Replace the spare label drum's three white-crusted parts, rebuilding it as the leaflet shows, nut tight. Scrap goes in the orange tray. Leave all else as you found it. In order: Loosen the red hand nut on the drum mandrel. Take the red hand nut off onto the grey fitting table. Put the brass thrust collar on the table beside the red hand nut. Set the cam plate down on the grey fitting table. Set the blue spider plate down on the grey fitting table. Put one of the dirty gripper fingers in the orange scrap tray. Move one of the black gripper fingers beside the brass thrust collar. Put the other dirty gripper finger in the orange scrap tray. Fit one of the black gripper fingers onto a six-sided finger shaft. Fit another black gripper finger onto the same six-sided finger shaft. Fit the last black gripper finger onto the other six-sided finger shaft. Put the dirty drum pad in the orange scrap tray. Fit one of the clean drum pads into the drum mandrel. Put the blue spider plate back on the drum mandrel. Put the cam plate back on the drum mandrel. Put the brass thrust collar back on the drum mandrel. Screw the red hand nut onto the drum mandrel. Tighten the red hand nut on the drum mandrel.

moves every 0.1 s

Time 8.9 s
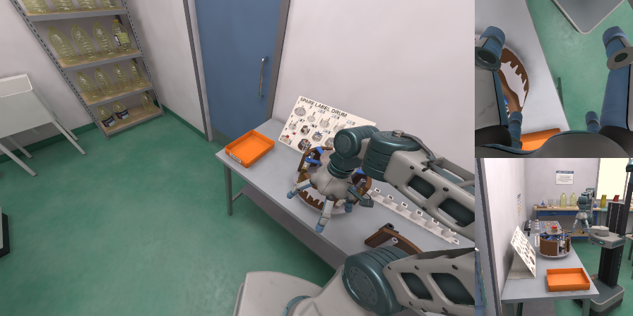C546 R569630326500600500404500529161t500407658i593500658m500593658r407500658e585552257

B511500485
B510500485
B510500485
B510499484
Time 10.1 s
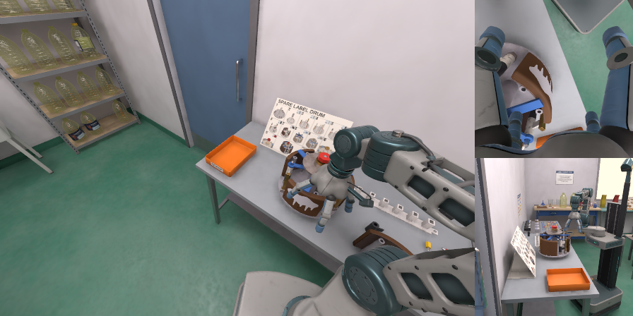C546 R569630326500600500404500529161t500407658i593500658m500593658r407500658e585552257

B503500496
B501500497
hold
B500500499
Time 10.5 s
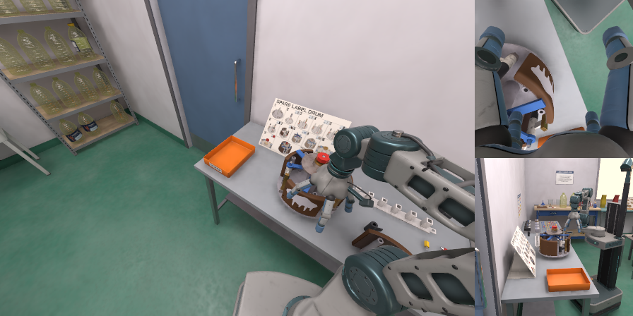C546 R569630326500600500404500529161t500407658i593500658m500593658r407500658e585552257

B501500499
hold
B501500499
B502500498
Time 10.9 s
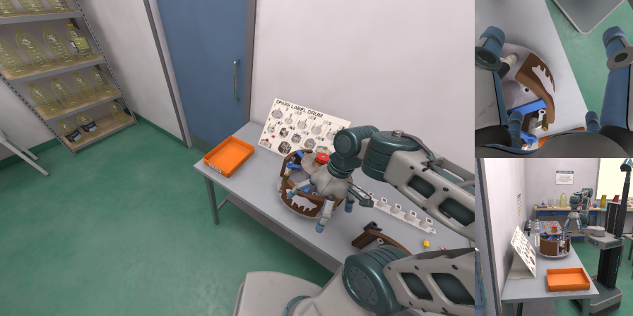C546 R569630326500600500404500529161t500407658i593500658m500593658r407500658e585552257

B502500497
B502500496
B502500495
B503500495
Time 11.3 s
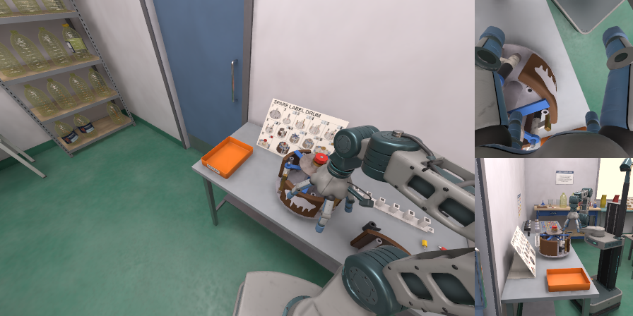C546 R569630326500600500404500529161t500407658i593500658m500593658r407500658e585552257

B503500495
B504500495
B504500494
B504500494
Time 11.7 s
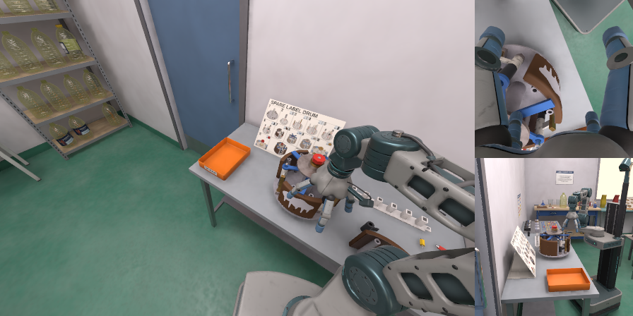C546 R569630326500600500404500529161t500407658i593500658m500593658r407500658e585552257

B504500493
B504500493
B505500493
B505500493
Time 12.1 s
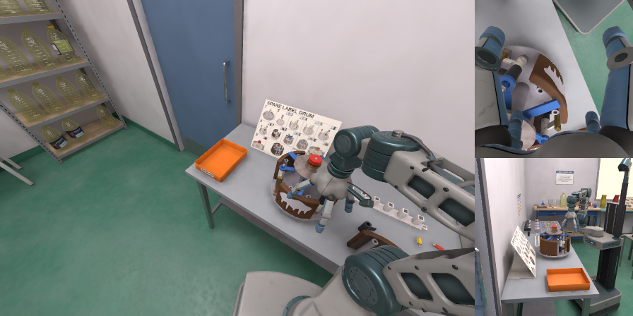C546 R569630326500600500404500528161t500407658i593500658m500593658r410500659e585552257

Rr497500499 B505500492
Rr495500498 B505500492
Rr493500497 B505500492
Rr491500497 B505500492
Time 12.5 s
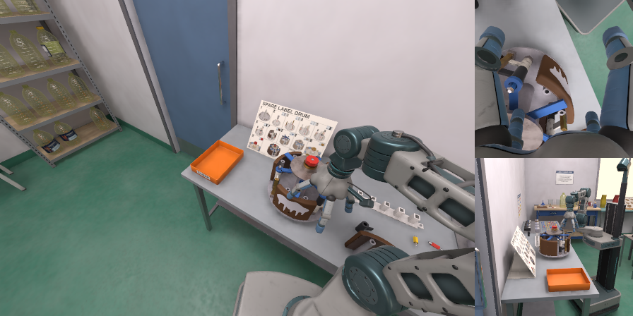C546 R569630326500600500404500528161t500407658i593500658m500593658r413500660e585552257

Rr489500496 B505500492
Rr487500495 B505500492
Rr485500494 B506500492
Rr483500493 B506500491
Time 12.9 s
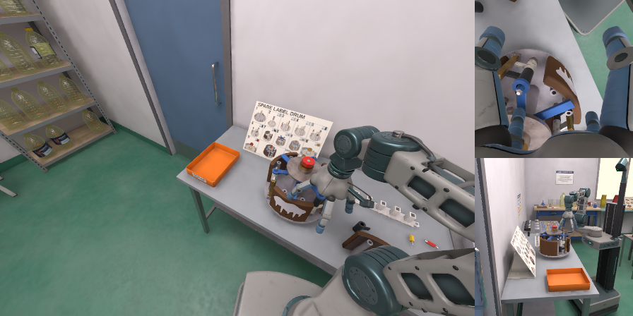C546 R569630325500600499404500529161t500407658i593500658m500593658r415500661e585552257

Rr482500492 B505500492
Rr481500491 B505500492
Rr480500490 B505500492
Rr480500490 B505500492
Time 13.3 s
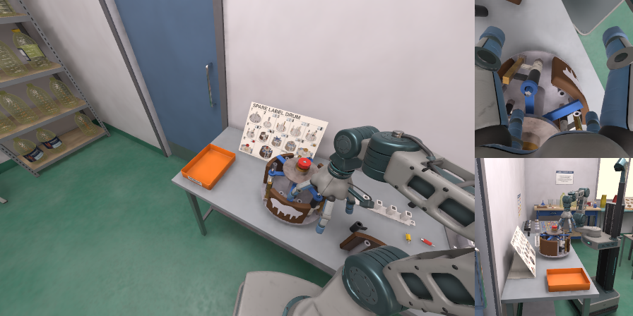C546 R569630325500600499405500530161t500407658i593500658m500593658r410500659e585552257

Rr481500490 B505500493
Rr482500491 B505500493
B504500493
B504500494
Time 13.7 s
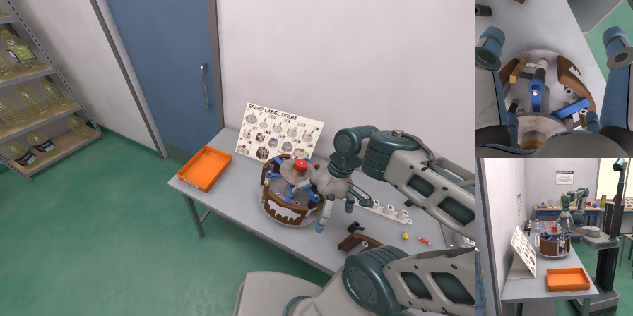C546 R569630326500600500404500530161t500407658i593500658m500593658r394500651e585552257

Rr502500501 B504500494
Rr512500506 B504500493
Rr513500507 B504500493
Rr509500505 B503500494
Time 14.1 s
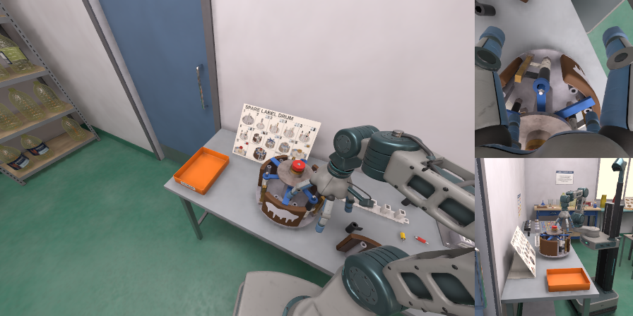C546 R569630326500600500404500529161t500407658i593500658m500593658r403500656e585552257

Rr505500502 B503500495
B503500496
B502500497
B502500497
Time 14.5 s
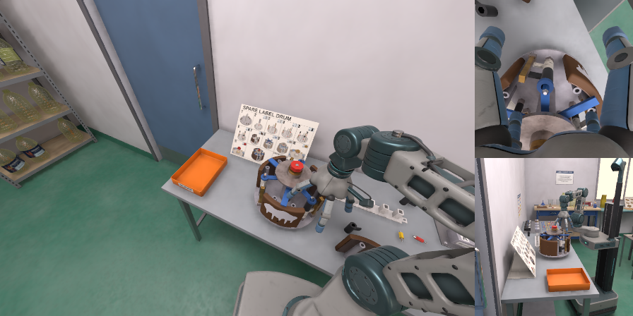C546 R569630326500600500404500529161t500407658i593500658m500593658r407500657e585552257

B502500497
B501500498
B501500498
hold
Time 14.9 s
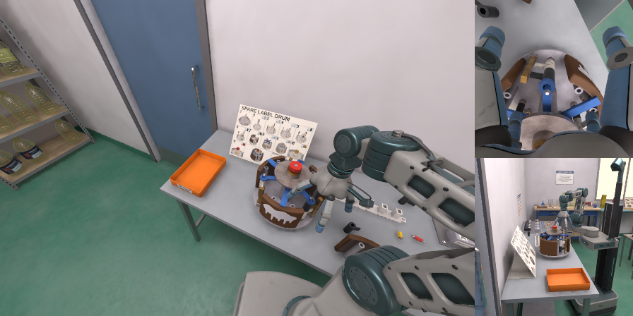C546 R569630326500600500404500529161t500407658i593500658m500593658r407500657e585552257

hold
B501500498
B504500494
B507500490
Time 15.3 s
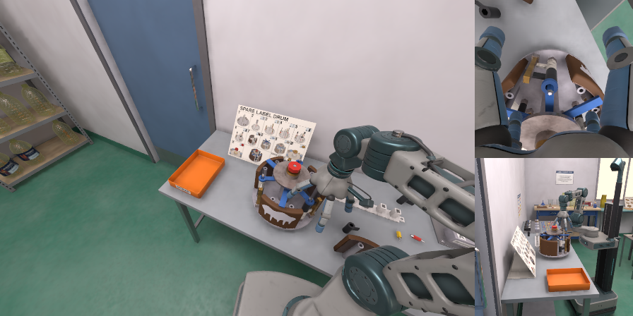C546 R569630326500600500404500529161t500407658i593500658m500593658r407500657e585552257

B507499489
B504500493
hold
B501500500
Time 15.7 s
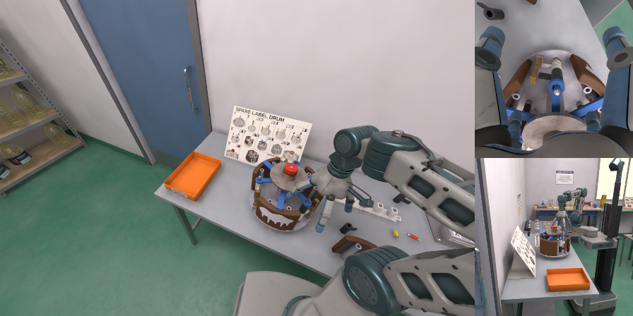C546 R569630326500600500404500529161t500407658i593500658m500593658r407500657e585552257

B501500499
B501500497
B502500496
B503500495
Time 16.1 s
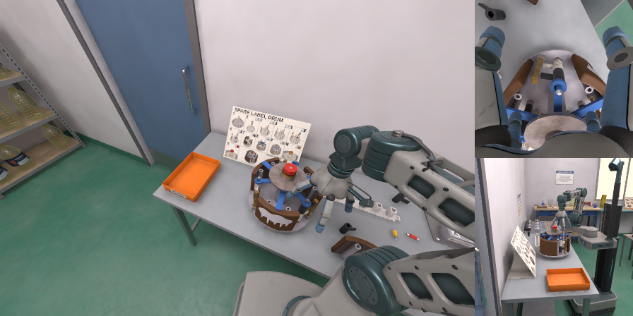C546 R569630326500600500404500529161t500407658i593500658m500593658r407500657e585552257

B503500495
B504500494
B504500494
B504500493
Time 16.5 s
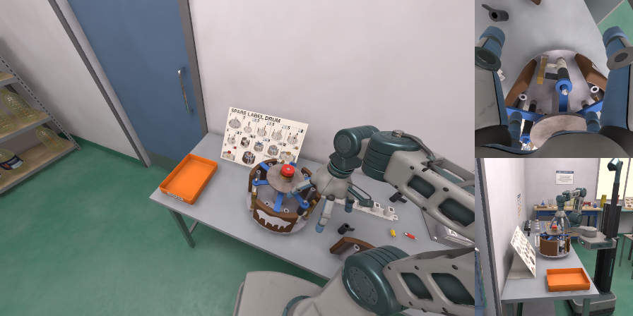C546 R569630326500600500404500529161t500407658i593500658m500593658r407500657e585552257

B505500493
B505500492
B505500492
B505500492
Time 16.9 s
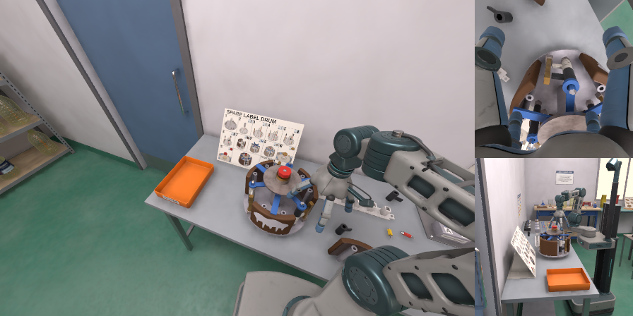C546 R569630326500600500404500529161t500407658i593500658m500593658r407500657e585552257

B505500492
B505500492
B505499492
Rm500502499 B505500492
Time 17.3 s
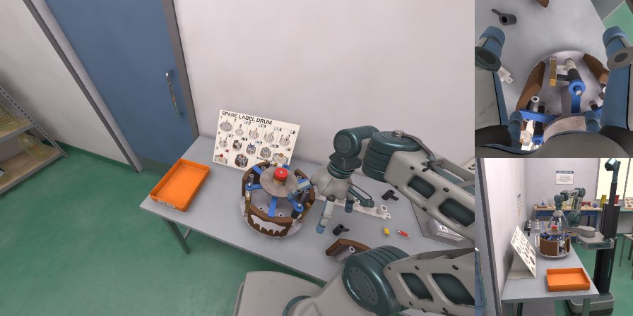C546 R569630326500600499404500527161t500407658i593500658m500591659r407500657e585552257

B505500493
Rm500504498 B505500493
Rm500506498 B504500494
Rm500508497 B503500495
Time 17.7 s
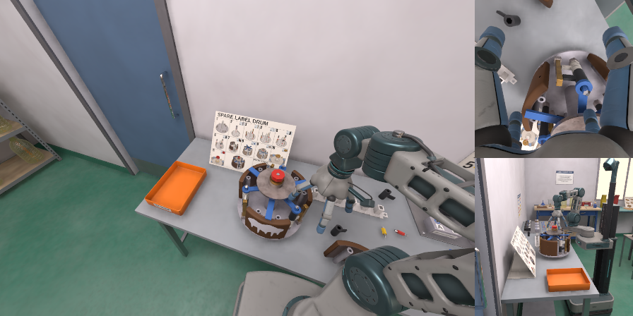C546 R569630325500600499404500527161t500407658i593500658m500588660r407500657e585552257

Rm500510496 B503500495
Rm500511496 B503500495
Rm500512495 B503500496
Rm500513495
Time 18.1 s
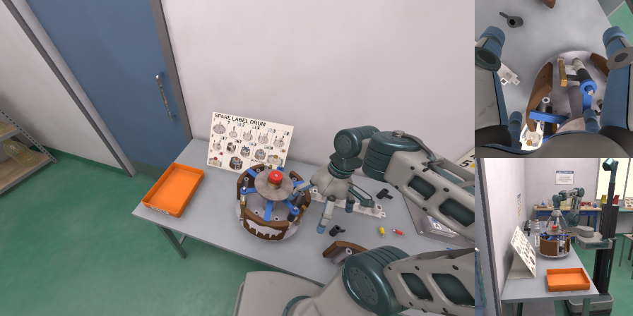C546 R569630325500600499404500527161t500407658i593500658m500588660r407500657e585552257

Rm500514494 B501500499
hold
Rm500515493
Rm500516493
Rm500516492
Rm500517492
Rm500517491
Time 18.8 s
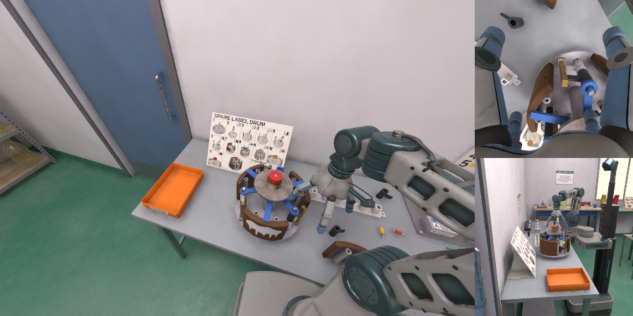C546 R569630325500600499404501527161t500407658i593500658m500590659r407500657e585552257

Rm500518491
Rm500519490
hold
Rm500520490
Rm500520490
R499499501500500500500t500506500i494500500m500506495r506500500
R499493501t500512500i488500500m500493498r513500500
R498484501t500511500m500489500
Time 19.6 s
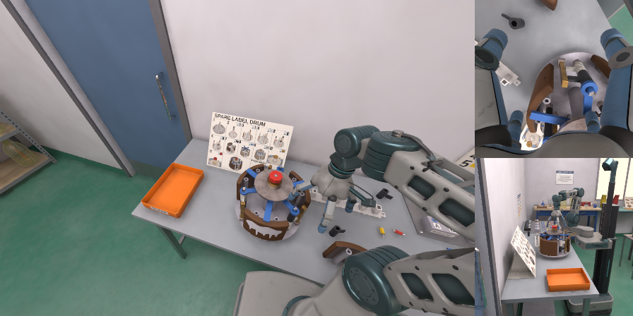C546 R570630325501600498404501526161t500410658i590500658m500592657r410500658e585552257

R497474502500505500500t500511499i489500499m500485501r511500499
R494468505500509500500t500511500i489500500m500486501r512500500
R486468511500513500500t500511500i489500500m500487500r512500500
R478472515500515500500t500512500i488500500m500488500r513500500
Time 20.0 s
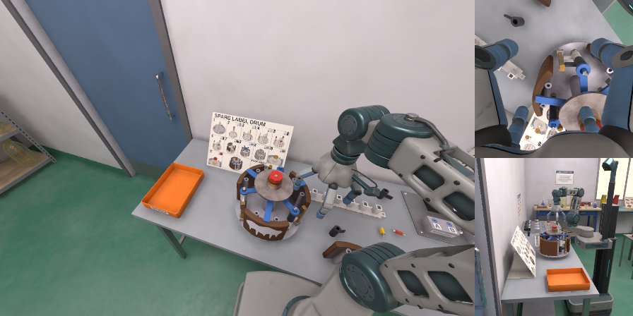C546 R566616328501600499407501538128t500427658i574500658m500574657r427500657e584552258

R472479520500516500500t500512500i489500500m500488500r512500500
R467485524500517500500t500512500i489500500m500487500r512500500
R464491526500517500500t500512500i489500500m500488500r512500500
R463495526500516500500t500512500i489500500m500488500r512500500
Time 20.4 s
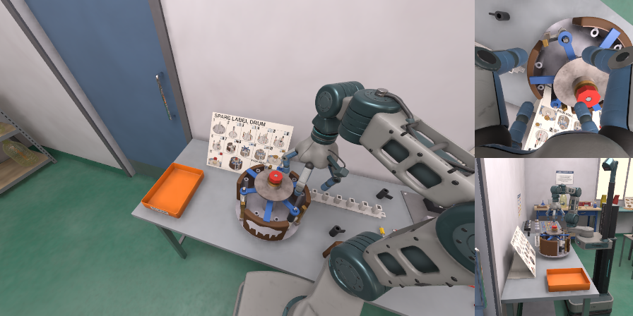C546 R553609337501600499420501559099t500442658i561500658m500560657r441500657e578551271

R465499525501516500500t500512500i488500500m500488500r512500500
R468502523501515500500t500512500i488500500m500488500r512500500
R475502517501511501500t500511500i488500500m500488500r512500500
R482502512501508501500t500505500i488500500m500494500r505500500
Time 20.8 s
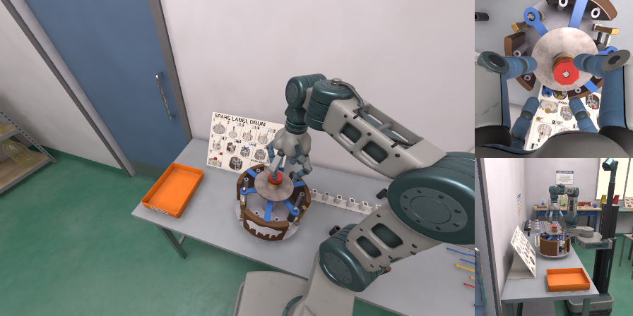C546 R540609347501600499434501575070t500457658i548500658m500546658r455500658e570551282

R488502509t500503500i494500500m500495500r505500500
R491503507i499500500m500499500r501500500
R494502504t500505499i496500499m500494499r507500499
Rt500501500i498500500m500497500r502500500
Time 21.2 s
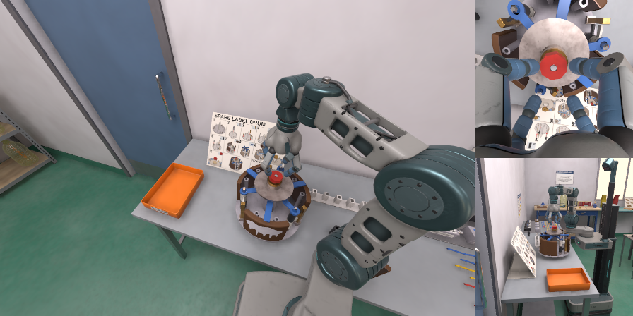C546 R535611350500600500437500578062t500461658i542500658m500542657r459500657e568551286

Rt500503499i494500499m500495499r505500499
Rt500498500i499500500m500500501r499500500
R501501499
R500506496i502500500m500501500
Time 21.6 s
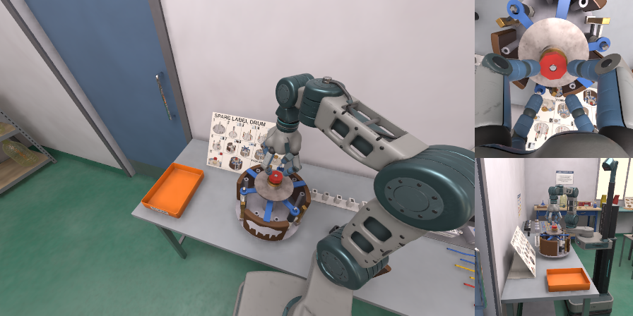C546 R535611350500600500437500577058t500462657i538500657m500539657r462500657e568551286

R500512493
R500516493i501500500
R500518495
R500518498
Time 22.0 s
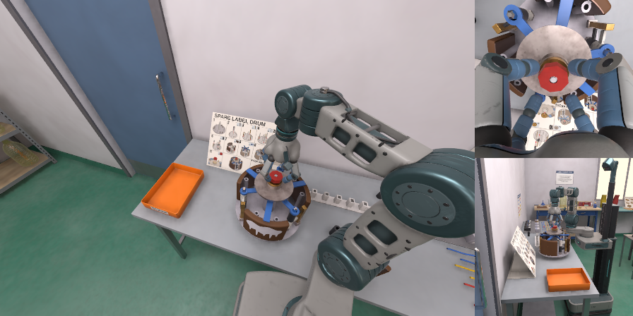C546 R535617347500600500437500577060t500460657i540500657m500539657r461500657e569551284

R500516500500504500500
R500510500500523500500
R500503500500544500500
R500500500500554500500
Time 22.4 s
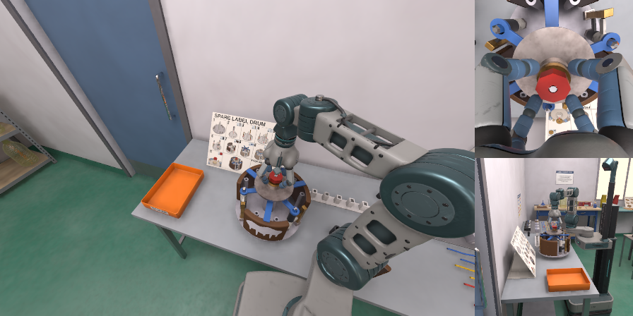C546 R535622347500600500457500590060t500460657i540500657m500539657r461500657e568551284

R500500500500555500500
R500499500500555500500
R500499500500555500500
R500500500500555500500
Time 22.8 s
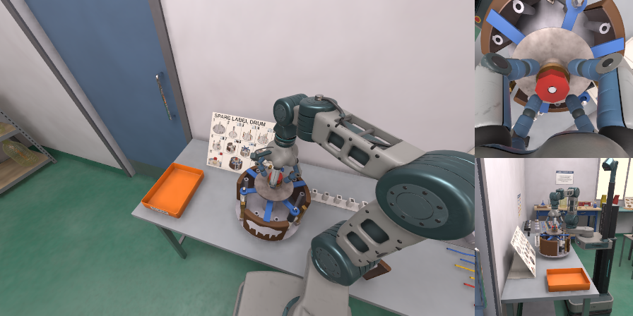C546 R535622347500600500546500589060t500460657i540500657m500539657r461500657e566551283

R500500500500555500500
R500500499500556500500
R500500500500556500500e497500497
R500500500500555500500
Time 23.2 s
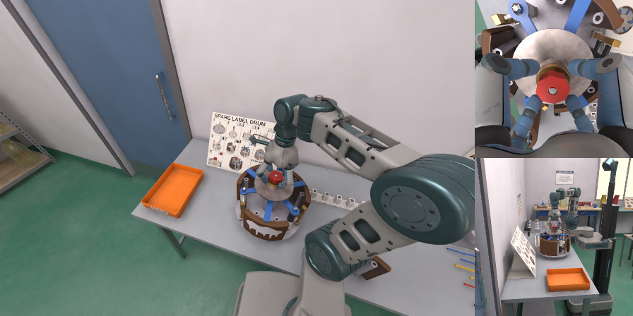C546 R535622347500600500594500535060t500460657i540500657m500539657r461500657e564551282

R501500500500555500500
R500500500500555500500
R499500500500551500500t500505500i494500500m500495500r505500500
R500500500500532500500t500511500i488500500m500489500r511500500
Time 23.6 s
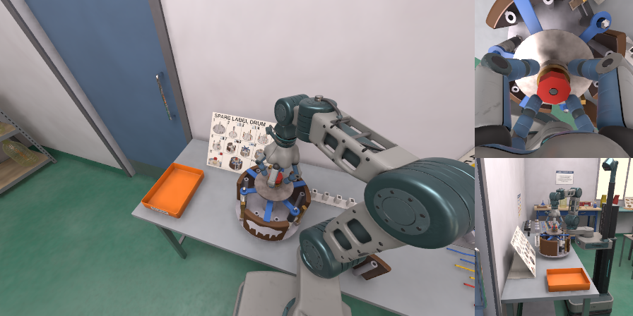C546 R535622347499600500589500455060t500460657i539500657m500539657r461500657e561551280

R500500500500512499500t500511500m500489500r511500500
Rt500510500i490500500m500489500r511500500
Rt500502498i495500497m500494497r506500497
R500500500t500508495i484500491m500482491r518500491
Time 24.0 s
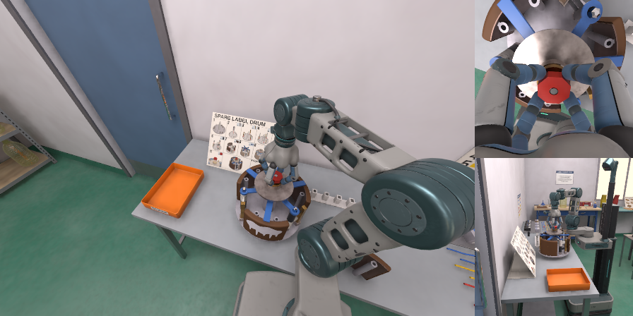C546 R535622347500600500579500439041t500471658i529500658m500531658r469500658e560551280

Rt500514492i476500486m500474486r525500486
R500499500501496500500t500513494i478500489m500476488r524500488
R500498500501477500500t500514494i476500488m500474487r526500487
R500498500500456501500t500516493i473500486m500471485r529500485
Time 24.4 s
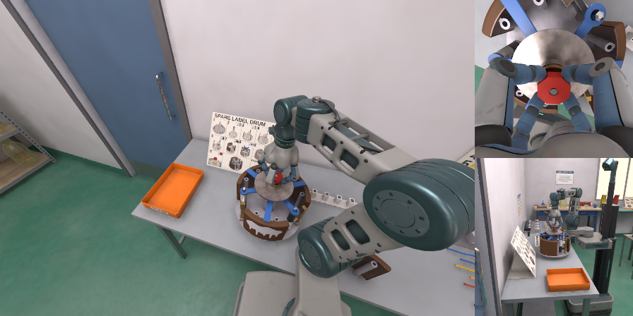C546 R535622347500600500587500450039t500472655i528500656m500530656r470500656e561551280

R500498500500446501500
R500498500500445500500e511499504
R500498499500445500500
R501498499500445501500
